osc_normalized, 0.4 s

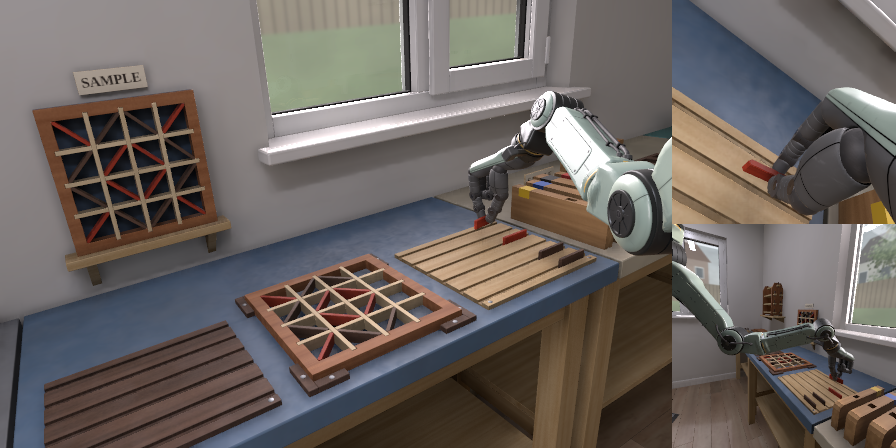R 396 -638 60, 6 -2 -100, 77 -63 6, 0, tips 19 44 148, 22 65 150, 8 53 82, -13 48 73. Base. Camera 318 378 449, 36 -86 -37, -93 -36 -9

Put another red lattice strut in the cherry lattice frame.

[0.399, 0.396, 0.013, -0.004, -0.008, 0.320, 0.99, 0.000, 0.000, 0.000, 0.000, 0.000, 0.000, 0.000, 0.007, -0.025, 0.000, 0.008, -0.018, 0.000, 0.000, 0.000]
